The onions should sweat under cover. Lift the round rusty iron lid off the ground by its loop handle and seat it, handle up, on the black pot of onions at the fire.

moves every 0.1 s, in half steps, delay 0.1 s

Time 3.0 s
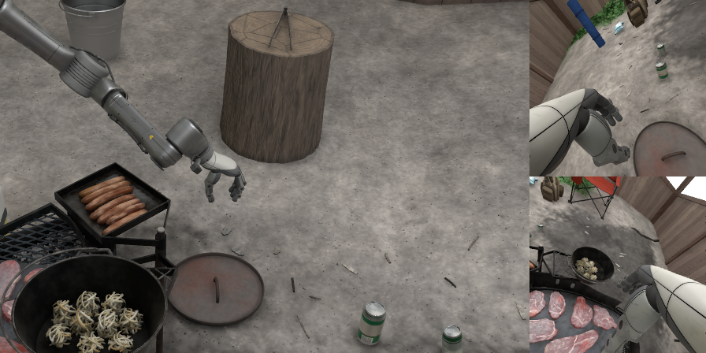C536 R352694513500600500577500436104t509490633i525612635m507613635r489613631e260647481 L493807643499600500406500466047t513481634i525418635m506417635r489417631e395740681

hold
hold
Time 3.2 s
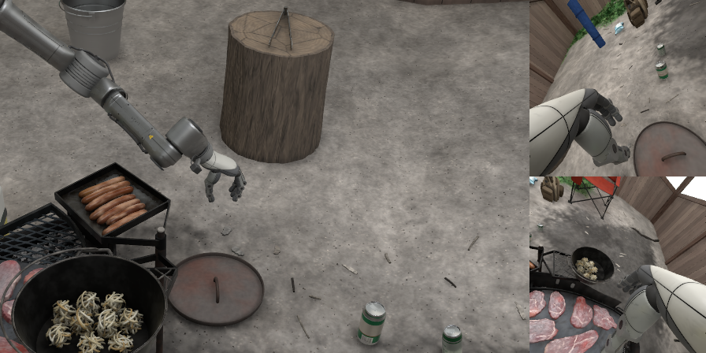C536 R352694513500600500577500436104t509490633i525612635m507613635r489613631e260647481 L493806643500600500406500466047t513481634i525418635m506417635r489417631e395740681

hold
R496496500 L500494500
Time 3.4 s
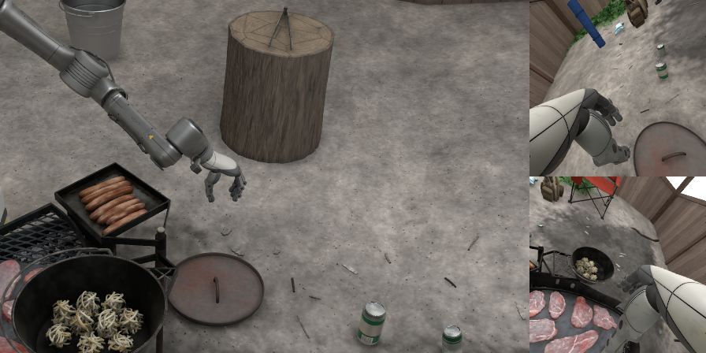C536 R352694513500600500577500436104t509490633i525612635m507613635r489613631e260647481 L493806643500600500406500466047t513481634i525418635m506417635r489417631e395740681

hold
hold
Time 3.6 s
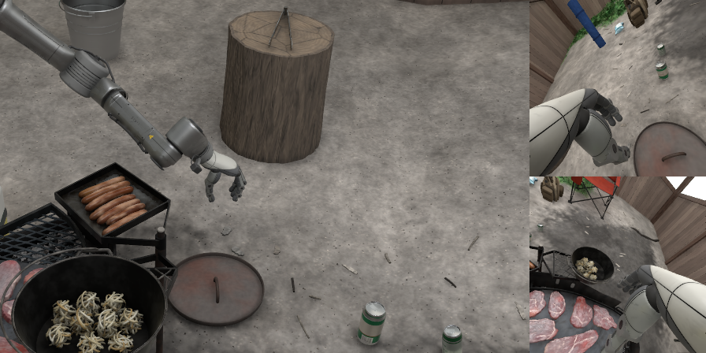C536 R352693513500600500577500436104t509490633i525612635m507613635r489613631e259647481 L493806643500600500406500466047t513481634i525418635m506417635r489417631e395740681

hold
R498500501
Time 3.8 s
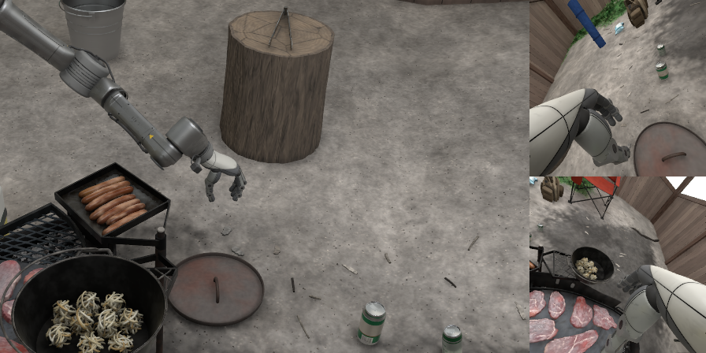C536 R352693513500600500577500436104t509490633i525612635m507613635r489613631e259647481 L493806643500600500406500466047t513481634i525418635m506417635r489417631e395740681

R498504501 L498502501
R498514501e502516499 L498512501e501514497
